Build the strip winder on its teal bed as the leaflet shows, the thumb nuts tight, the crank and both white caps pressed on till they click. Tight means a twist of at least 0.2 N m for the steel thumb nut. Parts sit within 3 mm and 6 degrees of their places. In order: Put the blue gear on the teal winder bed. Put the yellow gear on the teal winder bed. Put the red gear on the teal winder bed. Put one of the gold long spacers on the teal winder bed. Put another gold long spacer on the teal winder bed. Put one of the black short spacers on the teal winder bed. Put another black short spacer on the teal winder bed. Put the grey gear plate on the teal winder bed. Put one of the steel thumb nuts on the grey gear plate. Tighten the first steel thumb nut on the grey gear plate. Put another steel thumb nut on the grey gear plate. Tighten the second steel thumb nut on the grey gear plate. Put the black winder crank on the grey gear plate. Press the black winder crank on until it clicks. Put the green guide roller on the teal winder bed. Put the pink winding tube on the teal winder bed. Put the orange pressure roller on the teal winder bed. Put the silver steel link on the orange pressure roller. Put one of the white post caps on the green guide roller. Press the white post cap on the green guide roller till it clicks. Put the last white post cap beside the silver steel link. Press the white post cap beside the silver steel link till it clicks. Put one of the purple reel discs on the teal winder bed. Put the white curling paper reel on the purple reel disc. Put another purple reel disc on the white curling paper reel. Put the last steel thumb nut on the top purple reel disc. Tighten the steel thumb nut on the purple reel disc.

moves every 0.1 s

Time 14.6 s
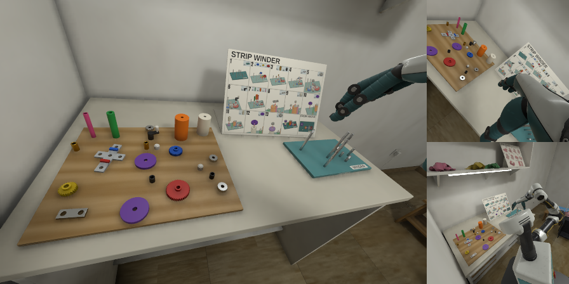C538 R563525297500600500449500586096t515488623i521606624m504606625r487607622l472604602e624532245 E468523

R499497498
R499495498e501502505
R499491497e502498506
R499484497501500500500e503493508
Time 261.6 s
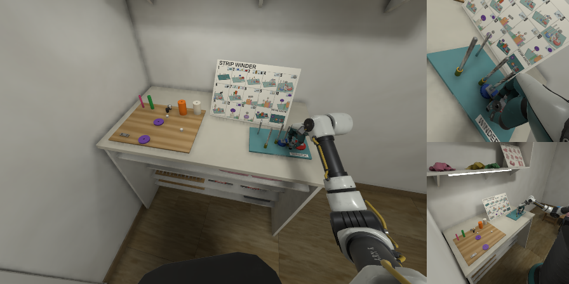C546 R590636380500600500478500598011t516529624i516564625m506545562r489543556l478541551e586610280 E492543

R499499499500521500500t500516495i502484495
R499499500500542500500t500519494i502482494
R499499500500553500500t501519494
R499499500500556499500
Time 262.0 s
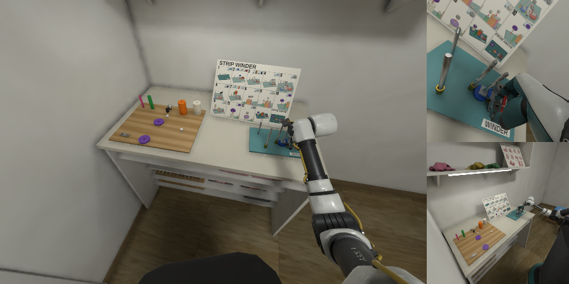C546 R590636380499600500535500594010t514530624i515564625m506545562r489543556l478541551e577615281 E492543

R500499500500559499500
R500499500499559499500
R500499500499559499500
R500499499499558499500
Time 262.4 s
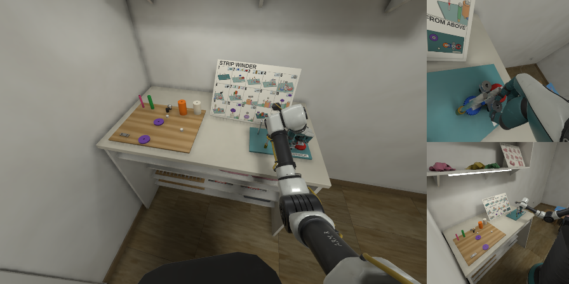C546 R590637380499600500593501537010t514530624i515564625m506545562r489543556l478541551e558614293 E492543

R500498499499552499500
R500498498499545499500
R500498498500539499500
R499498498500526499500
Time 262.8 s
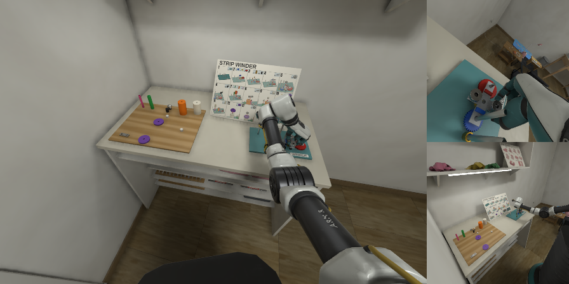C546 R591636380500600501597500476010t514530624i515564625m506545562r489543556l478541551e551600306 E492543

R499498499500511500500
hold
hold
R498499499498498500500t502516496i503485496
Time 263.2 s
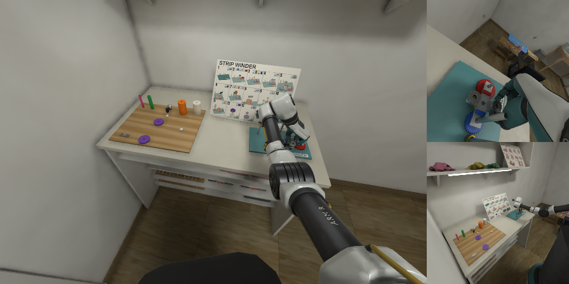C546 R591636380500600502596501472010t515530624i515564625m506545562r489543556l478541551e550597308 E492543

R498498499498494499500t501506499i501494499
R498498499497481499500t500499500i500501500
R497497499498467499500t499497500i499503500
R498497498499458499500t499495500i500504500
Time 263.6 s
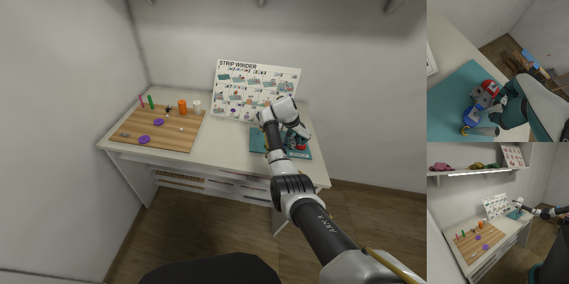C546 R590636380500600500600500504014t515528625i515568626m506545562r489543556l478541551e552604302 E492543

R499497497500452500500t499493500i500505500m500499504r500498503l500499503
R500497497500447500500t500495500i500505500m500499506r501497504
R501497498501443500500i500502500m500500506r500498506l501498506
R501497499501443500500m500500506l501499504
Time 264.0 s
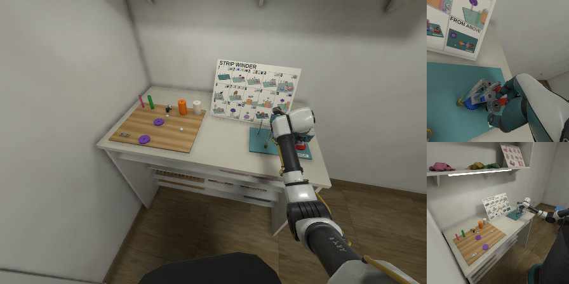C546 R591636380500600500569500572021t515522625i515572626m506545568r490540561l478540555e563616289 E492543

R500498499501443500500m500500502r500500503l501500502
R499498499501443500500m500500502r500500502l500500502
R499497499500444501500m500500502r500500502
R499497499500450501500r500500502
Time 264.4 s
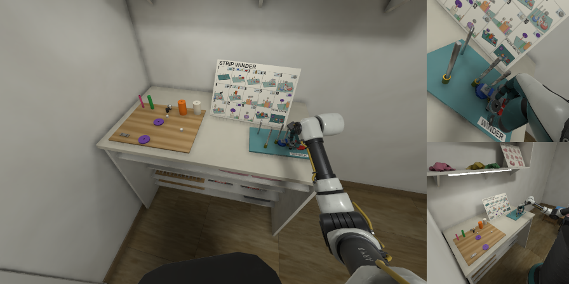C546 R591636380501600499497501600021t515522625i515572626m506544572r490540564l478539558e581613281 E492543

R499496499501469501500m500500502r500500502l501500502
Rm500500502
R499497499501498501500
hold
